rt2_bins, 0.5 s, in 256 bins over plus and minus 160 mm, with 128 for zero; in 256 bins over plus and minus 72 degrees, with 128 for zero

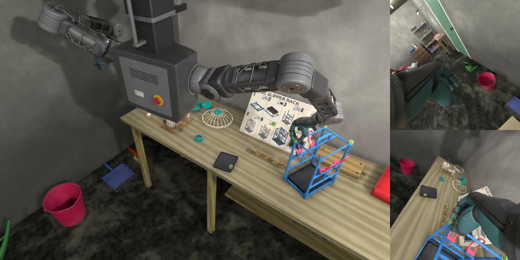R 255 -571 292, -1 -1 -100, 40 92 -1, 11, tips 15 35 124, 23 62 125, 6 61 125, -10 42 56. L 113 522 453, -1 1 -100, 95 -30 -1, 26, tips 15 -26 124, 24 -68 126, 6 -67 125, -10 -40 66. Base. Camera -733 -682 1078, 64 44 -63, 55 -84 -3

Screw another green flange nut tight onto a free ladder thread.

0 128 129 129 129 128 31 255 128 128 128 128 128 128 128 128 128 128 128 128 128 128 128 128 128 128 184 128 128 128 128 128 128 128 128 128 128 128 128 128 128 128
